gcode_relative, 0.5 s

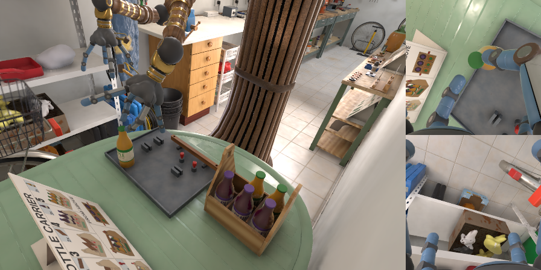R 695 -332 942, 8 6 -100, 98 -21 7, 195, tips 0 -110 179, 109 0 179, 0 109 179, -109 0 179. L 805 124 927, 57 -8 -82, -16 -99 -1, 42, tips 0 31 179, 146 0 158, 0 -31 179, -146 0 158. Base. Camera 1031 762 1384, -54 -59 -60, -78 62 10

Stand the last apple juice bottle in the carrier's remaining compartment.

T2 G91 G1 X2.2 Y-3.6 Z-2.0 A-0.1 B0.3 C-0.7 S41.8
